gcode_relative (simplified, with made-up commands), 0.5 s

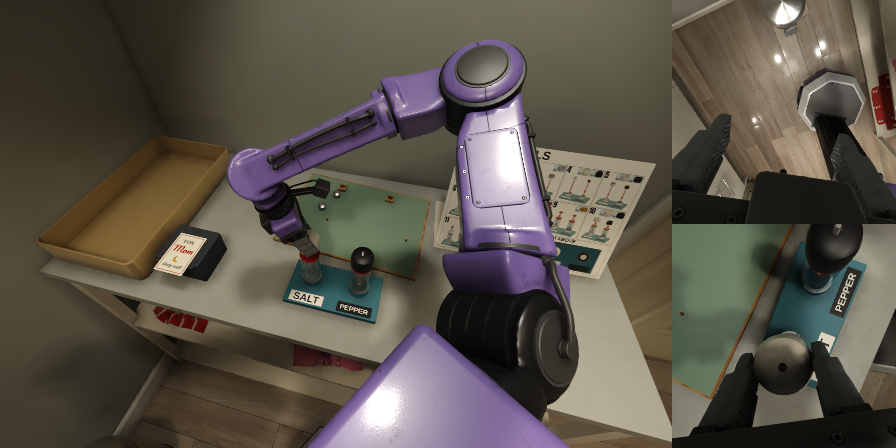R 427 -269 182, -15 -31 -94, -89 45 0, 49. L 364 434 458, 0 0 -100, 0 -100 0, 94. Base. Head -43 50. Camera 107 -53 681, 47 -45 -76, -69 -73 0

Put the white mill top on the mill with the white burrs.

T1 G91 G1 X-0.4 Y0.5 Z-12.4 A0.0 B0.0 C0.0 S38.9
